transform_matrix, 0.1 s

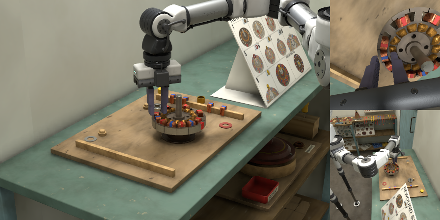R 677 46 101, 0 0 -100, -64 -77 0, 22. Base. Camera -21 1125 656, 49 -78 -40, -85 -53 0
matrix: 0.769 -0.640 -0.001 0.677 -0.640 -0.769 -0.003 0.046 0.001 0.003 -1.000 0.101; gripper: 0.022
base: 0.000 0.000 0.000

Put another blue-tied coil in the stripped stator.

matrix: 0.710 -0.704 -0.001 0.685 -0.704 -0.710 -0.003 0.024 0.001 0.003 -1.000 0.117
